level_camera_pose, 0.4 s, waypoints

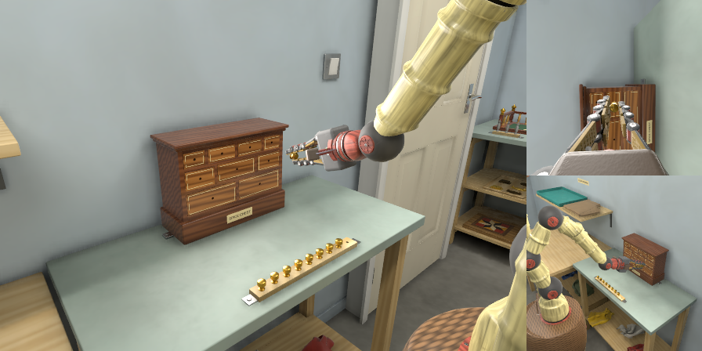R 90 266 858, -48 36 80, 26 93 -26, 16. Base. Camera 462, 0 35 94, 100 0 0
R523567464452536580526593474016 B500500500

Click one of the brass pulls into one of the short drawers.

R514563474437501577502600500008
